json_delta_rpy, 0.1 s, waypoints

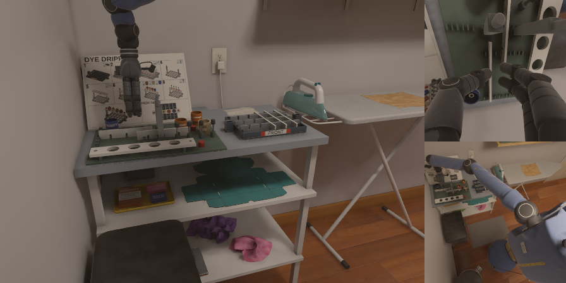R 513 -1044 106, 3 17 -98, 17 97 18, 13, tips 0 -18 177, 15 17 178, -15 17 178. Base. Camera 619 -34 402, -34 -86 -39, -93 37 0

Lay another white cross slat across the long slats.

{"arm": {"position": {"x": 10.9, "y": -7.3, "z": -25.5}, "rotation": {"roll": -0.9, "pitch": 0.1, "yaw": 1.9}, "thumb": {"thumb_x": 0.0, "thumb_y": 0.8, "thumb_z": -0.1}, "index": {"index_x": 0.0, "index_y": -1.6, "index_z": -0.1}, "middle": {"middle_x": 0.0, "middle_y": 0.1, "middle_z": 0.0}}, "base": {"forward": 0.2, "left": 0.1, "turn_left": 0.0}}
